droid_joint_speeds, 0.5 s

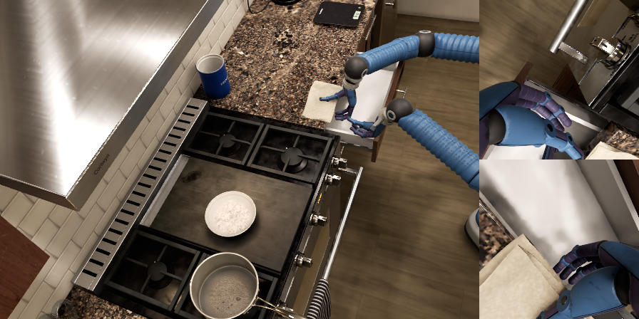R joints 70 61 -39 94 69 -100 -122, 809 -599 883, 66 -38 -64, -46 47 -75, 88, tips 15 -11 141, 23 91 142, 6 91 142, -11 92 137. L joints 103 -3 -85 73 -97 61 21, 806 -425 950, 48 -82 -31, 23 -22 95, 31, tips 15 -19 144, 23 -64 142, 6 -64 142, -11 -65 137. Torso joints 207. Camera 1418 565 2310, -9 -61 -79, -92 36 -17

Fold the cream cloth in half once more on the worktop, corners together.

[-0.02, 0.01, 0.01, 0.05, 0.01, -0.01, 0.04, 0.38, 0.001, 0.004, 0.001, 0.000, 0.000, 0.000, 0.000, 0.000, 0.000, 0.000, 0.000, 0.000, 0.00, 0.00, 0.00, 0.00, 0.00, 0.00, 0.00, 0.74, 0.000, 0.000, 0.000, 0.000, 0.000, 0.000, 0.000, 0.000, 0.000, 0.000, 0.000, 0.000, 0.000]
